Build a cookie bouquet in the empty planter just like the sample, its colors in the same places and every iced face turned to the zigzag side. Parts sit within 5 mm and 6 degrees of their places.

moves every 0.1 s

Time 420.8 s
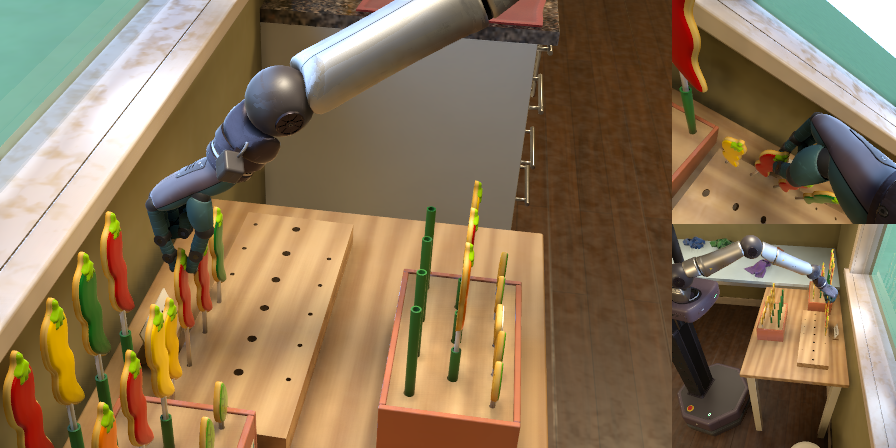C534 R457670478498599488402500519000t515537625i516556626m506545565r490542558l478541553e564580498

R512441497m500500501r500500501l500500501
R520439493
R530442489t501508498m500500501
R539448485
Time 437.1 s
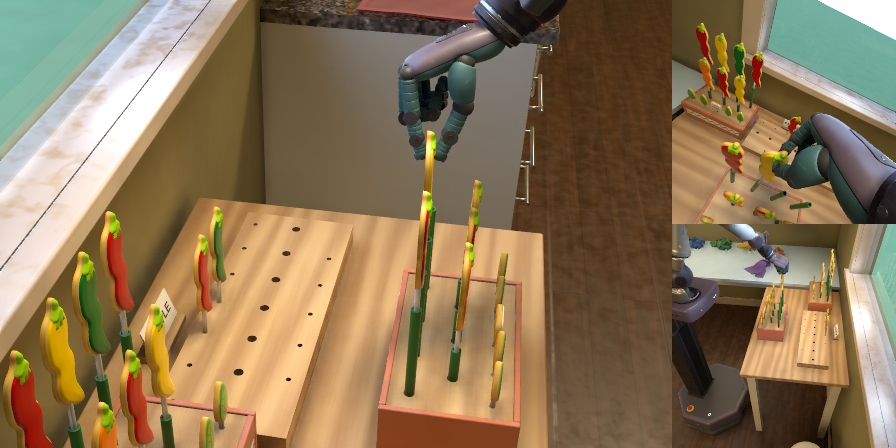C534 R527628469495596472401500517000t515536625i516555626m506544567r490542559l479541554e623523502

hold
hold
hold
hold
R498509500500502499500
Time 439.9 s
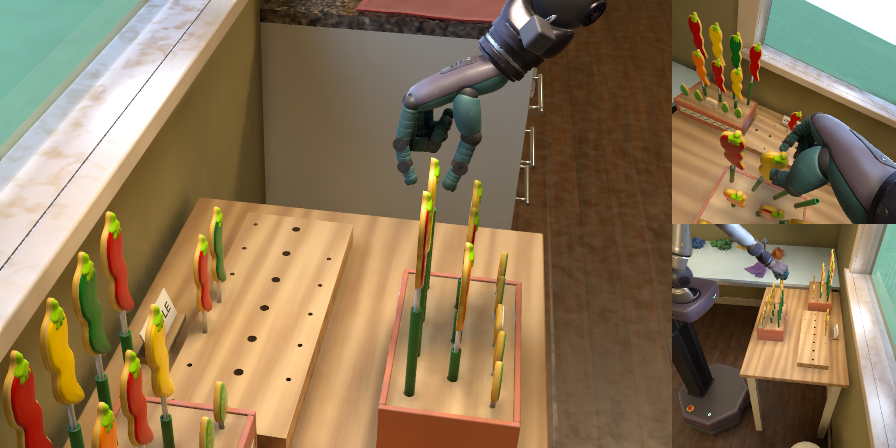C534 R528636469492596473402497521014t515526625i516567625m506543572r491540564l479539557e621525493

R501484501m500500502r500500502
R501470501i500499500m500501502l500500501
R501456501l500500501
R497446504501500499500
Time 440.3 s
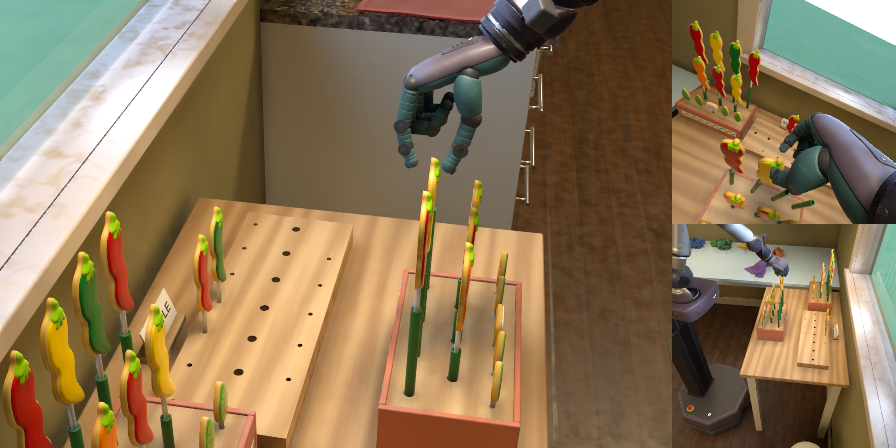C534 R527629469492596473402497521013t515527625i515567626m506544574r491540566l479539559e625523498

R489440508503500499500
R477453515504499499500
R465481521505499499500
R456510527505499498500
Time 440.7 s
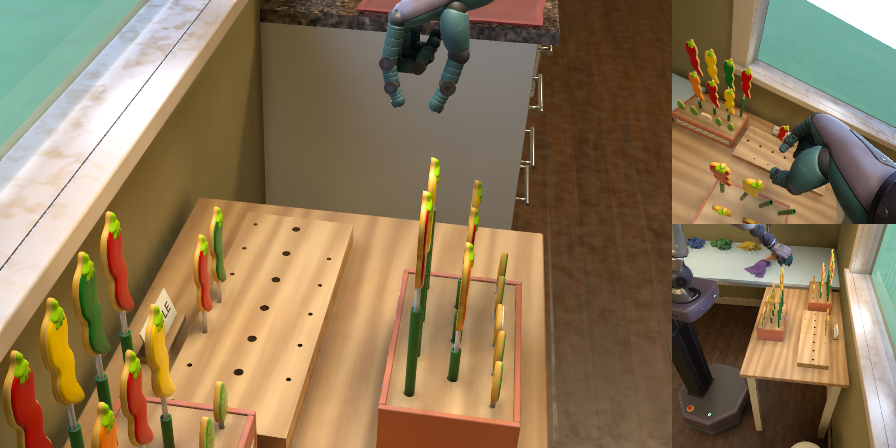C534 R522614473493597476402498520013t515527625i516567626m506544574r491540566l478539559e627522504

R453531529506500498500
R453541530506500498500
R454545530505500499500
R455546530505500499500
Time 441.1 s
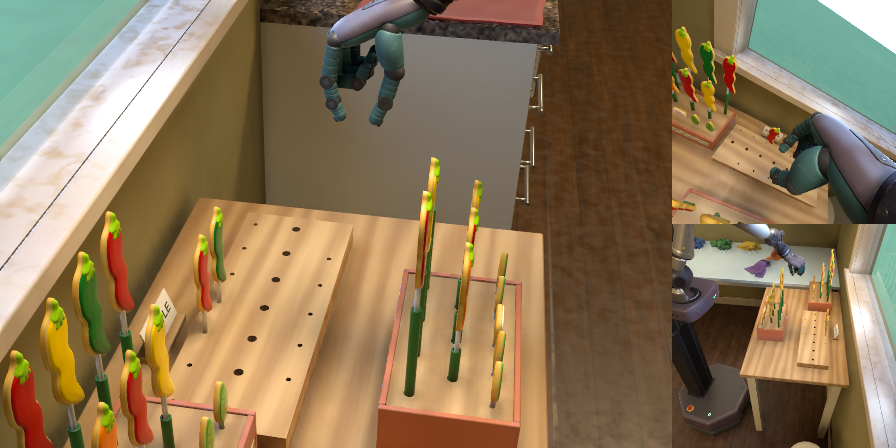C534 R506625483496598483402499520013t515527625i516567626m506544574r491540566l478539559e610528502

R455547530505500499500
R455547529506500499500
R455547528506500499500
R455546528506500500500
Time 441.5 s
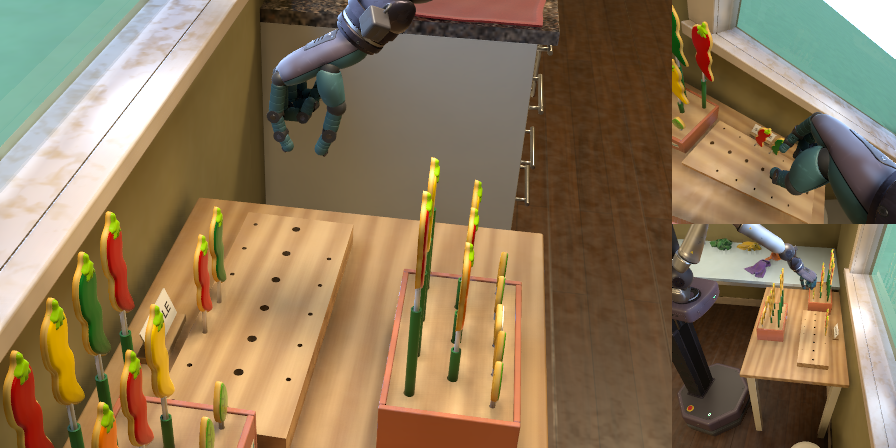C534 R491641492498599489402500519013t515527625i516567626m506544574r491540566l478539559e592538503

R455546529505500500500
R455546529505499500500
R455546530505500499500
R458544527505500499500e460553512
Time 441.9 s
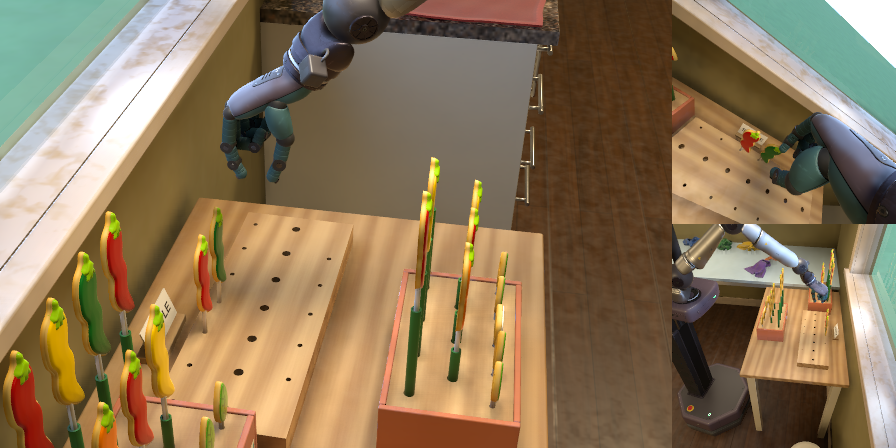C534 R477656502499600494402500519013t515527625i516567626m506544574r491540566l478539559e577553506

R463538524505500499500
R471530519504500500500
R479521514503500500500
R487513510
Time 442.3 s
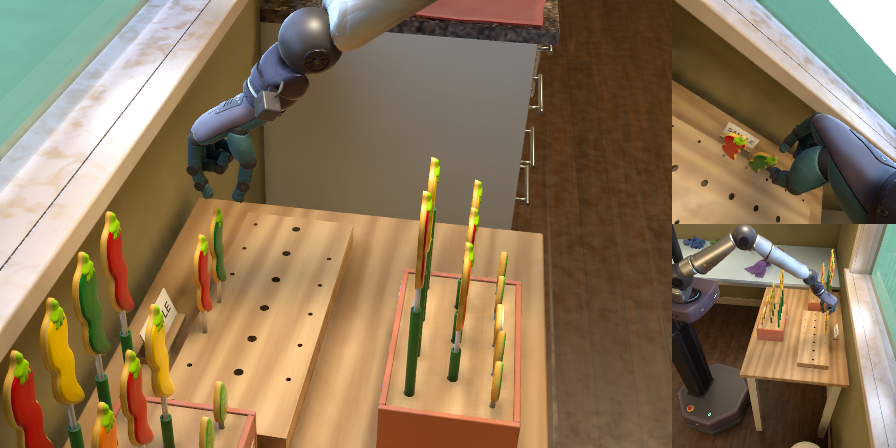C534 R466667509501600499402501519013t515527625i516567626m506544574r491540566l478539559e568567509

R494507506
R498502503
hold
hold
hold
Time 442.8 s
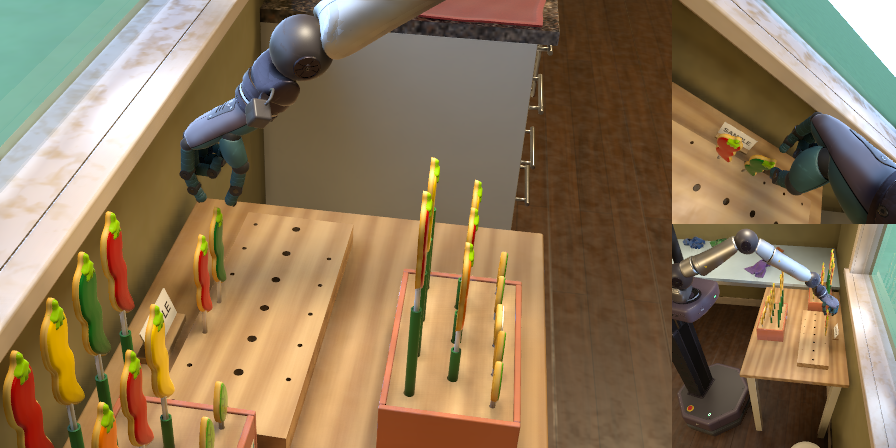C534 R464669510501600500402501519013t515527625i516567626m506544574r491540566l478539559e567570509

R501502500500500501500
R501506500
R501513500
R501519501
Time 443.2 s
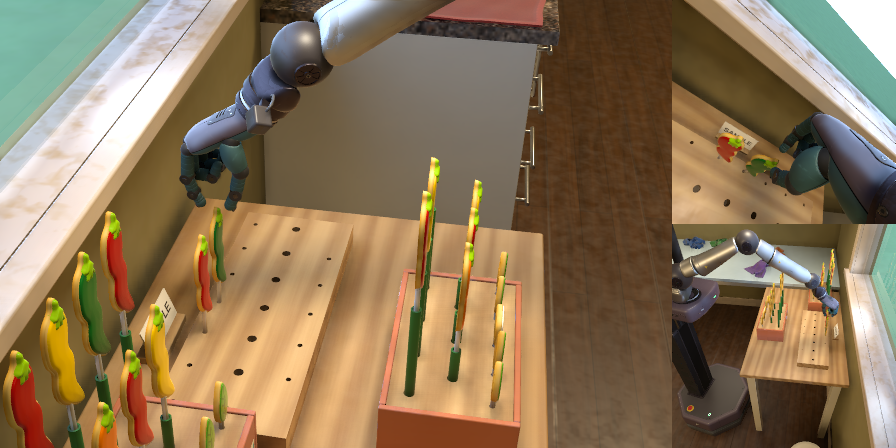C534 R464671510500600500402500519013t515527625i516567626m506544574r491540566l478539559e566571509

R500522501
R500521501
R500515501
R501510501
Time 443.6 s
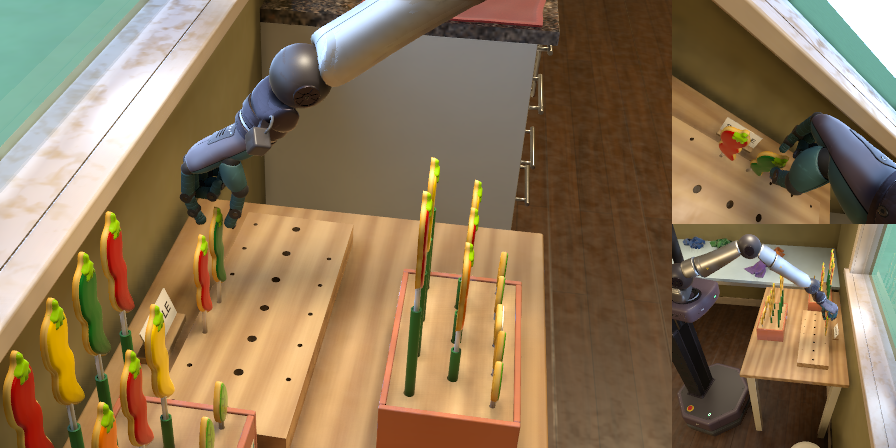C534 R463678510500600500402500519013t515527625i516567626m506544574r491540566l478539559e564575508

hold
hold
hold
hold
Rt500506500i500495500
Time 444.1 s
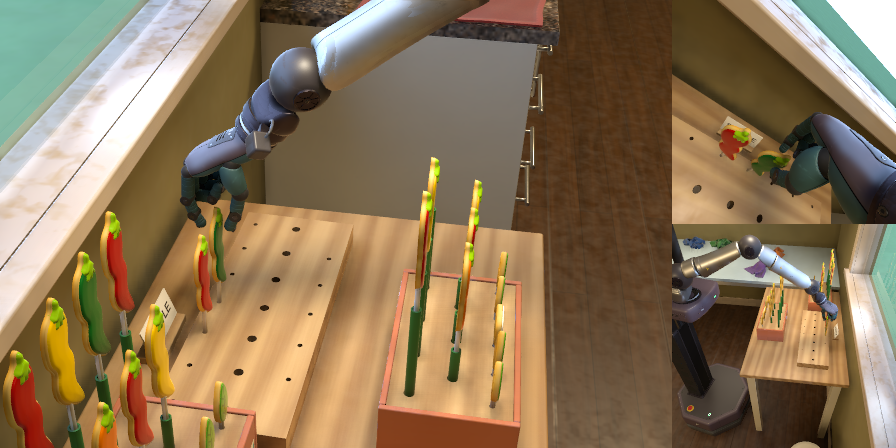C534 R463679510500600500402500519013t515527625i516566626m506544574r491540566l478539559e564576508

hold
Rt500506500i500494500
Rt499506500i500494500
Rt500505500i501494500
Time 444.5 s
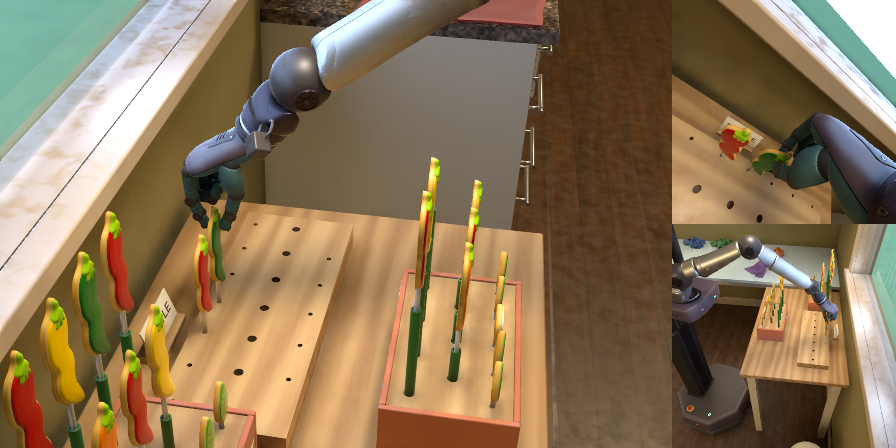C534 R463679510500600500402500519001t515535625i516559626m506544574r491540566l478539559e564576508

Rt500506500i501494500
Rt500503500
Rt501505498i501494498m500500499r499500499
Rt501509496i501491496m500500497r499500497l501501498
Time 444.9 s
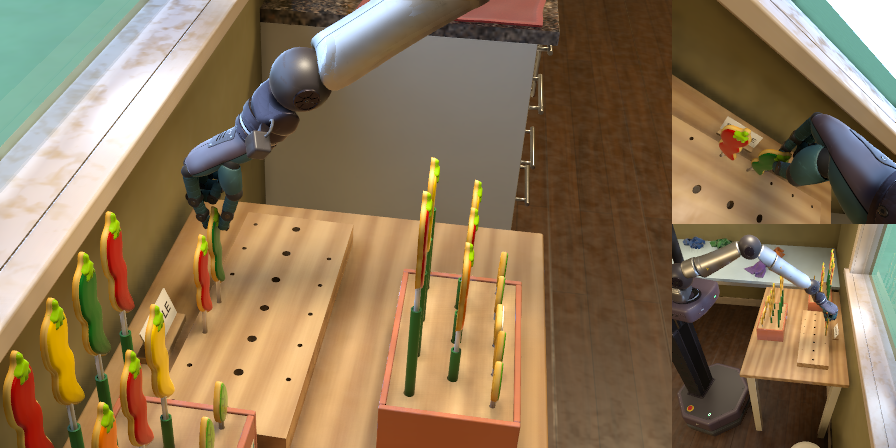C534 R463679510500600500402500519000t515537625i516556626m506544574r490540565l478539559e564576508

Rr500500497
Rt500511497i501491497m500500497r500500497l501501497
Rm500500497r500500497
Rt501510497m500500497r500500497l500500498
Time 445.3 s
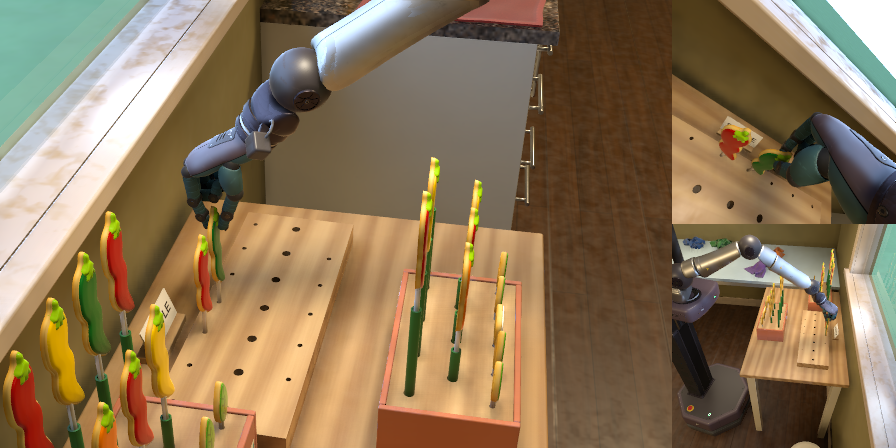C534 R463679510500600500402500519000t514538625i516557626m507544570r490540562l479540556e564576508

Ri502490497m500500497r500500497l500500498
hold
Rm500500497r500501497l500501498
hold
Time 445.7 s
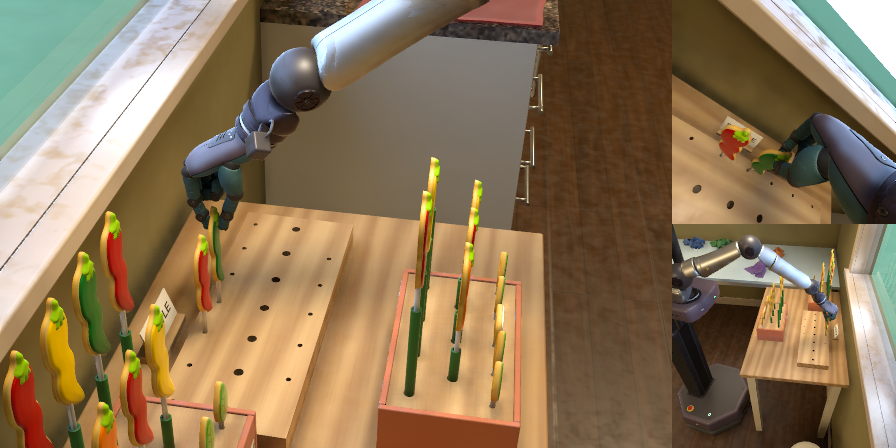C534 R463679510500600500402500519000t515538624i517556626m507544567r490541559l479540554e564576508

R501494501t502509498i501491497m500500497l500501498
R501485501t502508498i501492497r500501499
R502471500
R503458500t501508498i501493498m500500501r500501501l500500501
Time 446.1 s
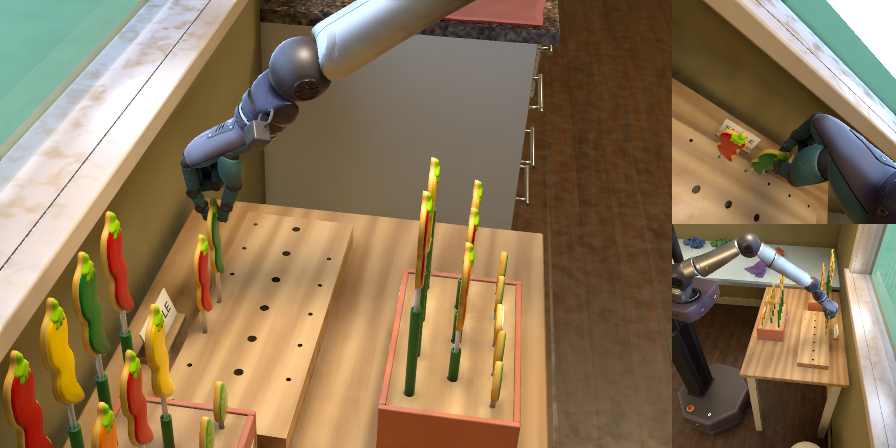C534 R463674510500600500402500519000t515537625i516556626m507544564r490542557l478541552e565574509

R506447498
R511441496t501507498m500500502
R520440493
R529442489r500499501l501499501
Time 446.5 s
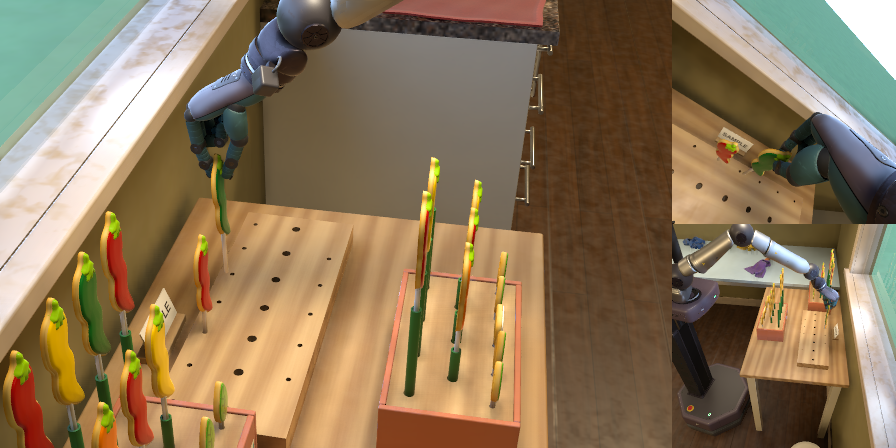C534 R467656509500600500402500519000t515537625i516557626m507544566r490542558l478541553e571562509

R538448485500499500500
R546454482
R551460480
R554464480
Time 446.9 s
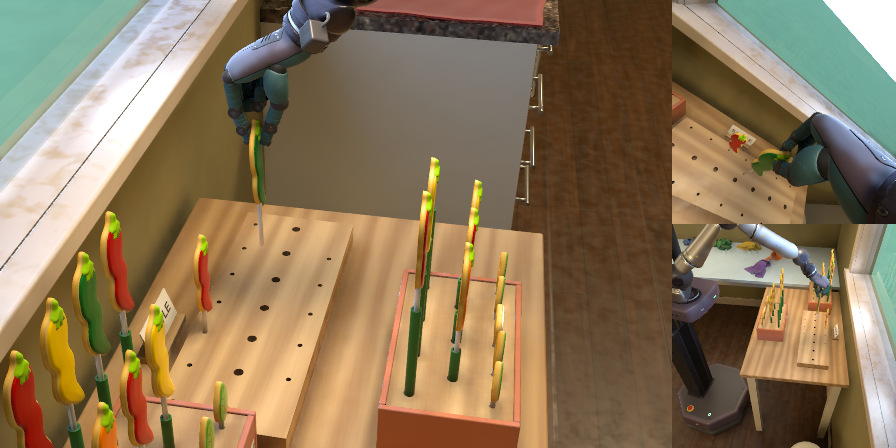C534 R481641502499600500402499518000t515537625i516556626m507544566r490541559l479540554e583546505

R556466479
R556467478
R557467478
R557468479500499499500
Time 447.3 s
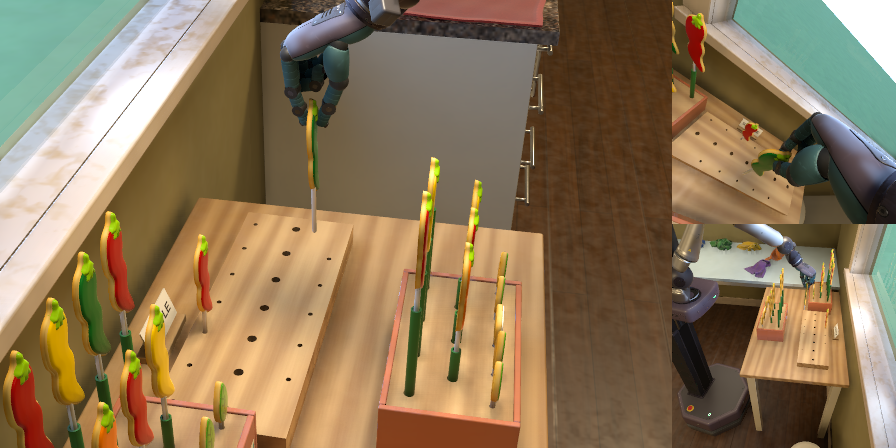C534 R498631495499600500402499518000t515537625i516556626m507544566r490541559l479540554e599534500

R558470480
R560474481
R558479483m500500501
R552485486
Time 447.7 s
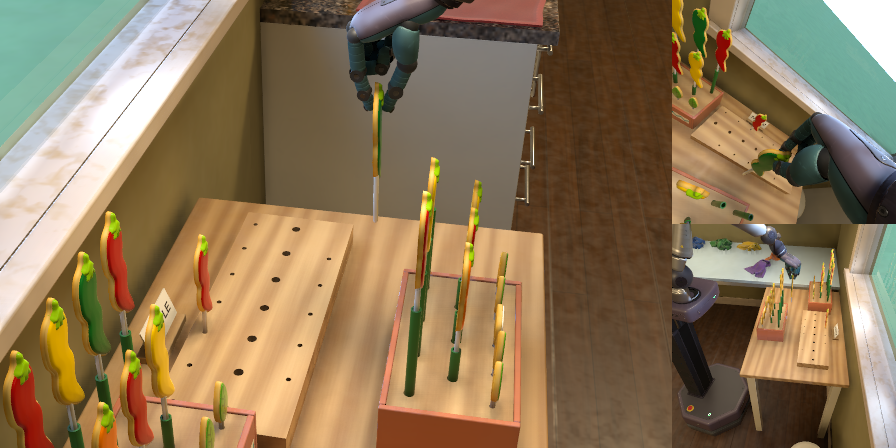C534 R514624489500600500402500517000t515537625i516556626m507544566r490541559l479540554e617526500

R543491491
R532495494
R521498497
R512499498
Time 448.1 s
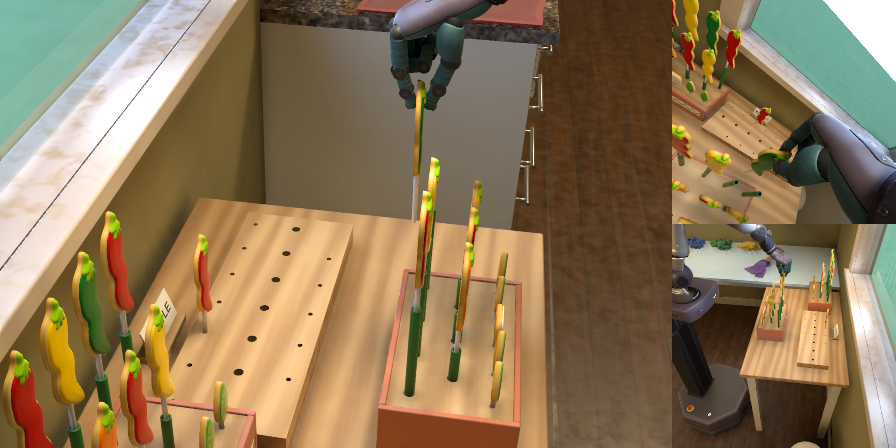C534 R526621486500600500402500517000t515537625i516556626m507544567r490541559l479540554e627522501

hold
hold
hold
R506503501
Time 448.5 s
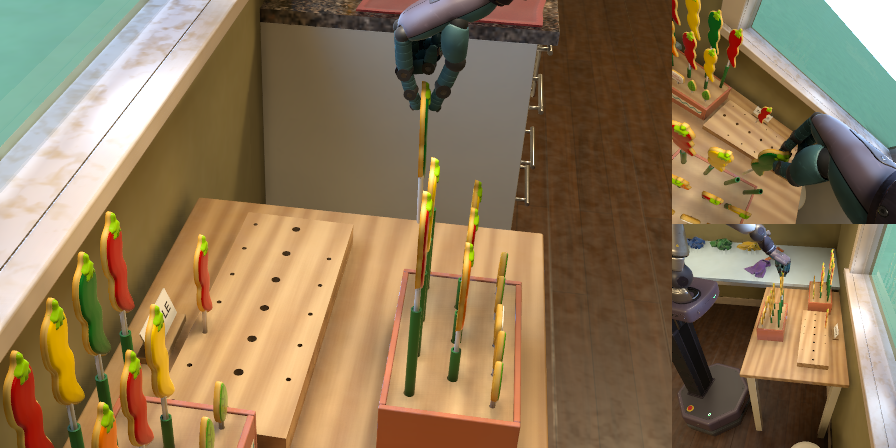C534 R527622486500600500402500517000t515537625i516556626m507544567r490541559l479540554e627522501

R511507500
R512510500
R510511500
R505509501
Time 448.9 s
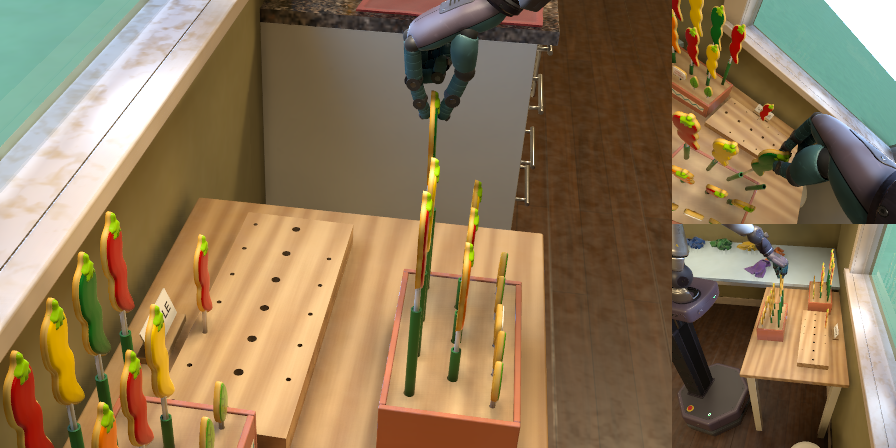C534 R530625486500600500402500517000t515537625i516556626m507544567r490541559l479540554e628522501

R503508501
R501506501
R502505501
R501505501
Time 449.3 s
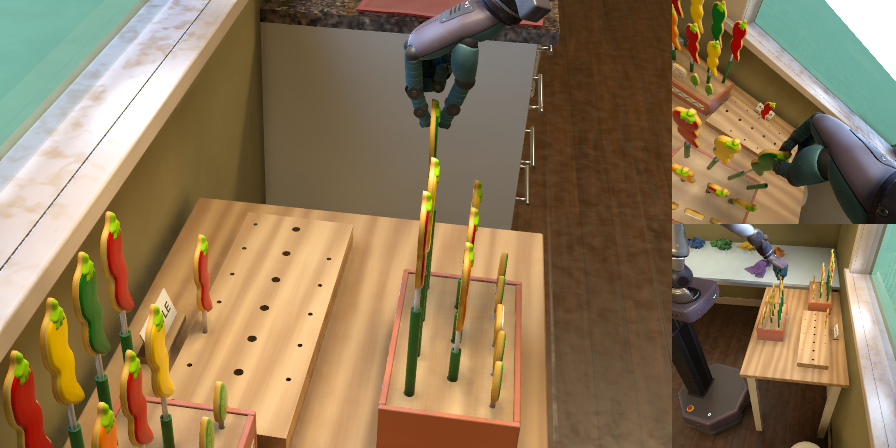C534 R530627486500600500402500517000t515537625i516556626m507544567r490541559l479540554e627523500

R501506501
hold
R502504501
hold
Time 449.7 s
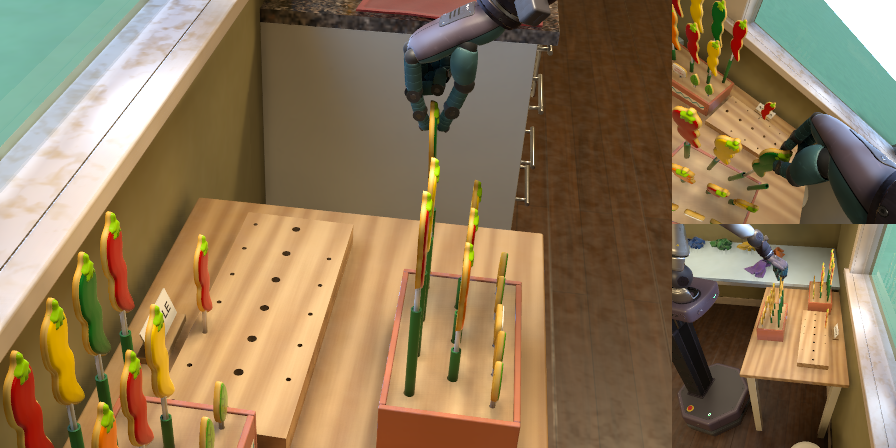C534 R530628486500600500402500517000t515538625i516557626m507544567r490541559l479540554e626523500

hold
hold
R502497501
R502491501
R501485501
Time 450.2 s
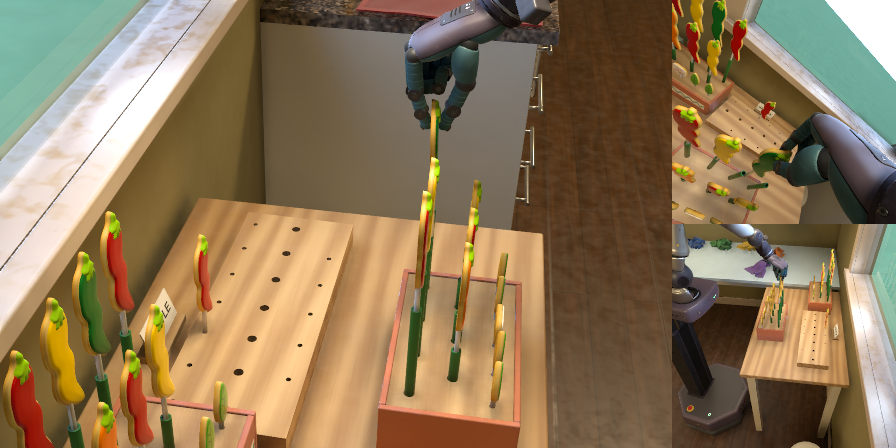C534 R530627486500600500402500517000t515538625i516557626m507544567r490541559l479540554e627523500

R500482500
R493485500500499500500t502507498
R487492500
R487497500
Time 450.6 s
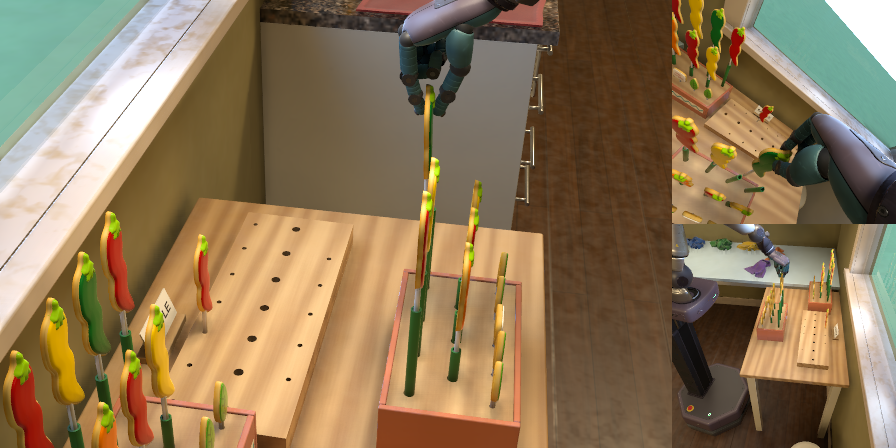C534 R527623485500600500401500517000t516537625i516557626m507544567r490541559l479540554e628522501

hold
hold
hold
hold
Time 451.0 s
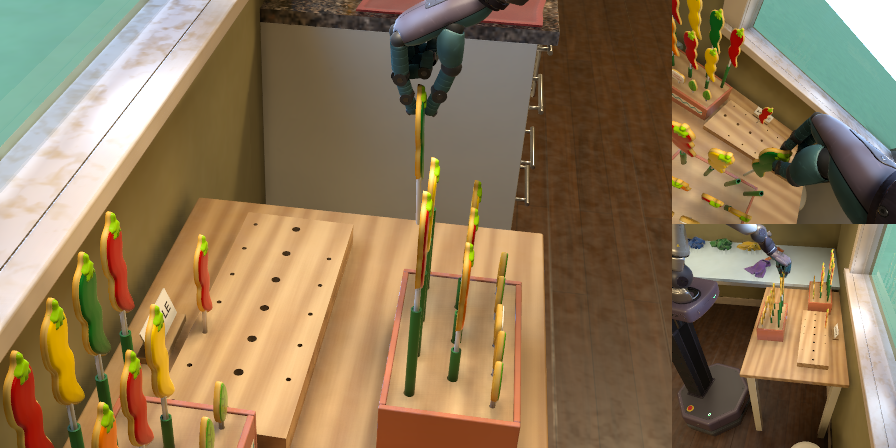C534 R526623485500600500401500517000t516537625i516557626m507544567r490541559l479540554e626523501

R507503500500500501500
R512506500
R514508500499500501500
R511509500
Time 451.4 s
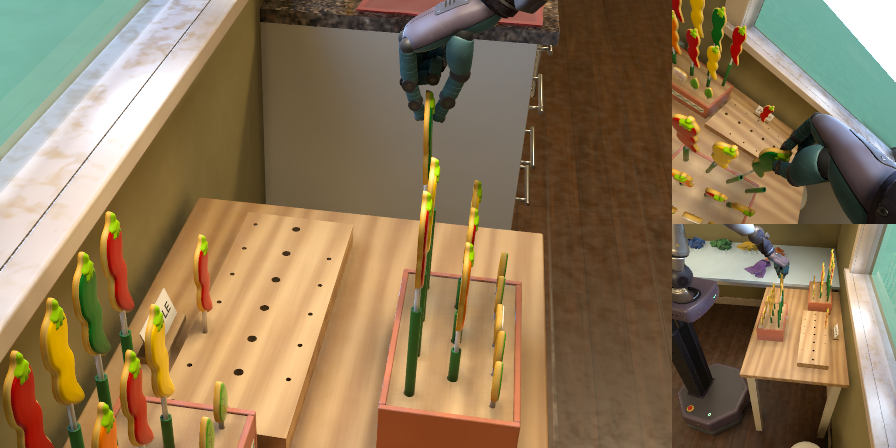C534 R528625485499600500401499516000t516537625i516557626m507544567r490541559l479540554e627522501

R506508500
R503507500
R501505501
R501505501
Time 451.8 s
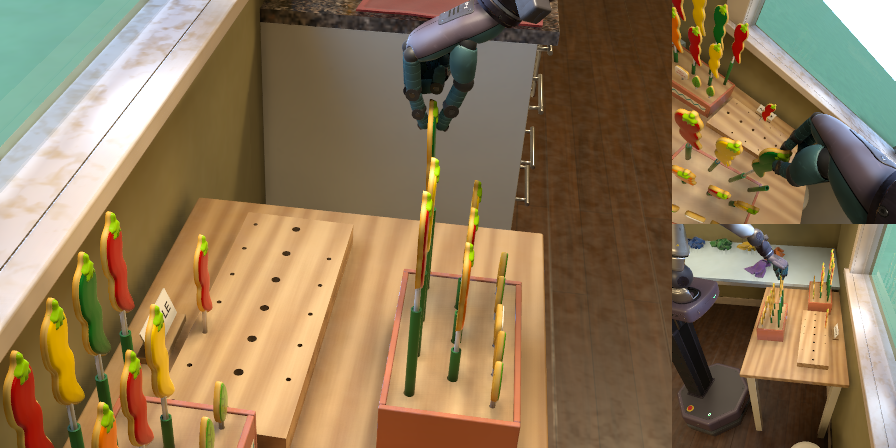C534 R529627485499600500401499516000t516537625i516557626m507544567r490541559l479540554e627523500

R502505501
R502506501
hold
hold
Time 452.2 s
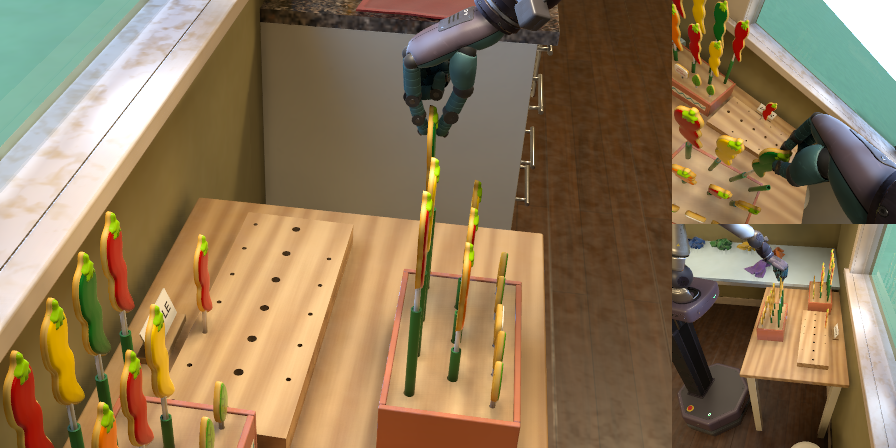C534 R529629485499600500401499517000t516537625i516557626m507544567r490541559l479540554e626523499

hold
hold
hold
hold
R499509502500502500500
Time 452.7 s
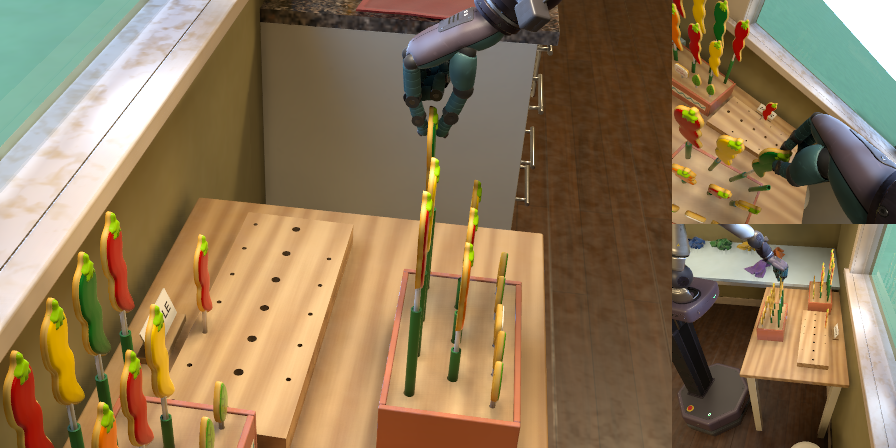C534 R529629485499600500401499517000t516537625i516557626m507544567r490541559l479540554e626523499

R497517503499503500500
R495521502499504499500
R495518502
R497512501
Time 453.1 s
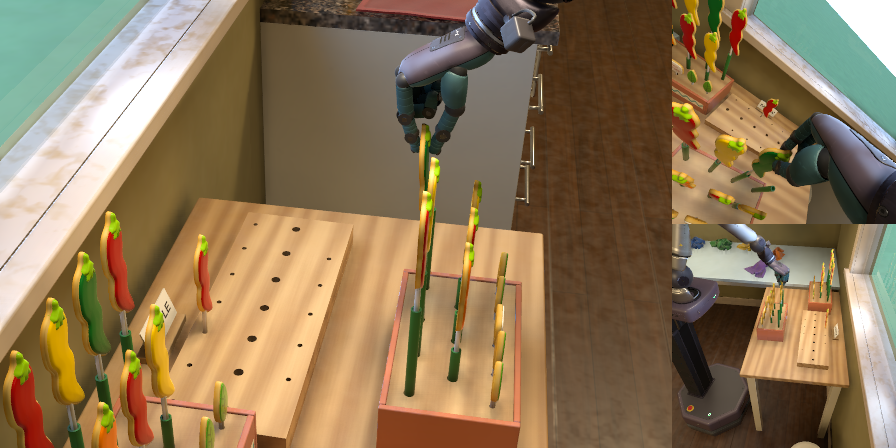C534 R527635485500600499402501520000t516537625i516557626m507544567r490541559l479540554e621525496

R500508502
R507504502500500503500
R513501501500500505500
R515500501500500506500
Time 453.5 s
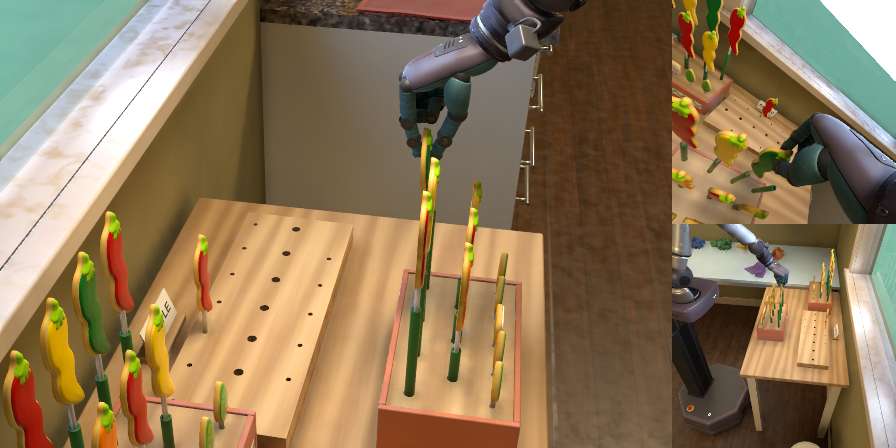C534 R529637486497600499402497520000t516538625i516557626m507544567r490541559l479540554e622525493

R512500500e512499493
hold
hold
hold
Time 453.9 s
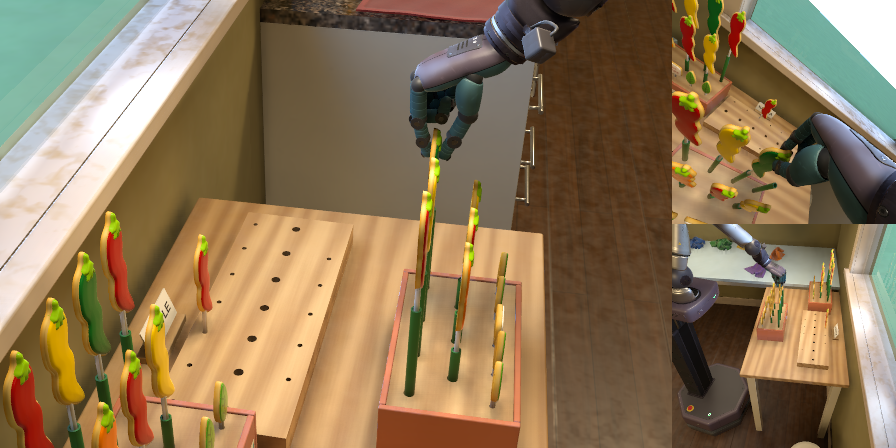C534 R531637486494600499402495520000t516538625i516557626m507544567r490541559l479540554e625525492

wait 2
Rt500503499i500496499
Rt500501500i500499500
Rt500498500i500502500
Rt500496500i500504500
Rt500490499i499510499m500500502r500500502l500500501
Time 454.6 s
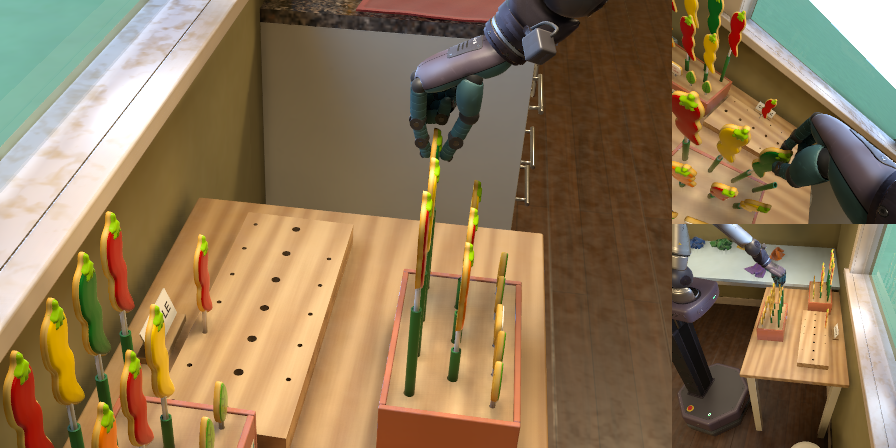C534 R531637486495600499402495520001t516535625i516559626m507544567r490541559l479540554e625525492

Rm500499503r500500503l500500502
Ri499506499m500499505r500500503
Rt500498500i500501500r500500503l500500502
R502494501
